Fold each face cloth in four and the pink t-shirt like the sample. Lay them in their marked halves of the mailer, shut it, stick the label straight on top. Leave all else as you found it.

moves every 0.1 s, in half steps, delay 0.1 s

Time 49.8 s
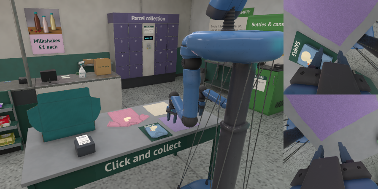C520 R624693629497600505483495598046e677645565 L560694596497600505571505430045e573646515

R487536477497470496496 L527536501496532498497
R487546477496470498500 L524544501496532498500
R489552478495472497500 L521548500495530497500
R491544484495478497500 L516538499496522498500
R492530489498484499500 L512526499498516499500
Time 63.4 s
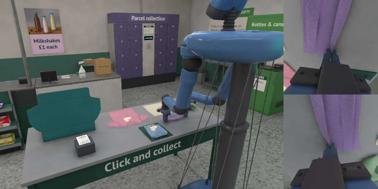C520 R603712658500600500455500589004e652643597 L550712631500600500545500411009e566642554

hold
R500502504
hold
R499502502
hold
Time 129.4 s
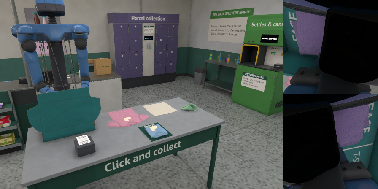C520 R341707618506600493546491411034e266632653 L366707631503600491455509589034e351633713

R495474509507500504500 L495472509507500504500
R497464505505500503500 L497464505504500502500
R500454500 L499456502502500501503
R504440493498500499503 L504440493500500500500
R507432486496502498500 L507432486498498499500
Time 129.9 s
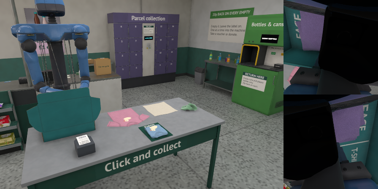C520 R341696618505600496546494411034e265632653 L365696631501600494454506589037e351633713

R503448486498510499500 L509448487496492498500
R497472487498518499500 L508472493498484499500
R490478488499524497500 L510478498497476501500
R485476486499530497500 L513474500497470501500
R480474483499532497500 L515474501497466501500
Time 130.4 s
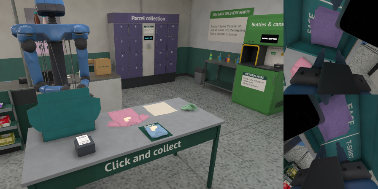C520 R339686615505600493528492404037e264632653 L368686630502600492439508579037e351633713

R478474482497532496500 L516474499496466500500
R478474482497532496500 L515476501496468500500
R477476479499532497503 L517476502496468503503
R473478477499532497500 L520476501496468503500
R472478479497532496500 L520478501497468501500
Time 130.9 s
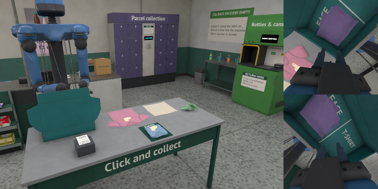C520 R333679609506599490498490401037e261633654 L373679630504599489418510556037e351633713

R471478478497532496500 L519478503496468500500
R469480477500532496500 L521480504496468500500
R467480476500532496500 L522480505497468501500
R465480476500532496500 L522480505498468504500
R462482474500532496500 L522482505495468504500
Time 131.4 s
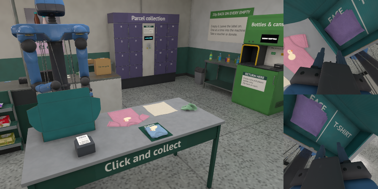C520 R324673603507599487467490406040e257633656 L379673631506599487404510527040e351633712

R459484475502532496500 L525482504495468504500
R455482475502532496500 L526482506498468504500
R451482473500532496500 L528482507496468503500
R447484473500532496500 L529484508496468503500
R445486472500532496500 L529486510496468503500
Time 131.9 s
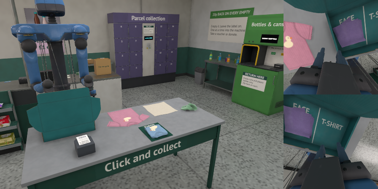C520 R311668595508599486439494421040e254633659 L386668633507599485400506496040e350633711

R443486471500532496500 L531486509496468503500
R443486471500532496500 L531486509497470505500
R454488476500526496500 L525488508498476504500
R468494484501516498500 L517494506497484501500
R484496492500508500500 L508496502498492499500
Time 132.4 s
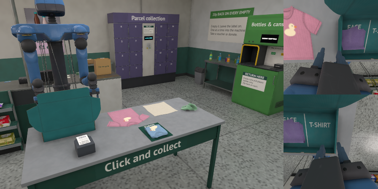C520 R297665588508599485421498439040e253633662 L393665635508598484404503472040e351633709

L502498501
hold
hold
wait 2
L501500498
hold
